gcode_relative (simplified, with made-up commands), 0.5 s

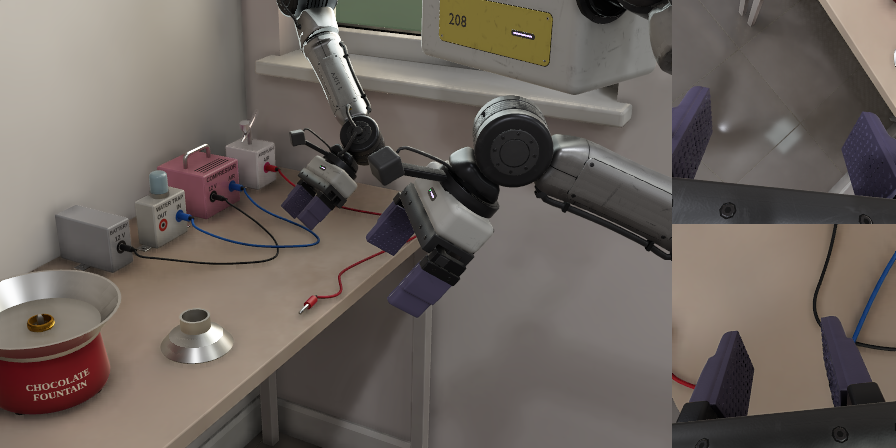R 158 -375 93, 76 -9 -64, -12 -99 0, 50. L 480 255 333, 46 -40 -79, -46 -87 18, 94. Base. Camera 1053 905 769, -55 -73 -41, -79 61 -2

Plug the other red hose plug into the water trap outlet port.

T1 G91 G1 X59.8 Y110.7 Z-30.4 A-0.1 B-2.2 C22.2 S50.3
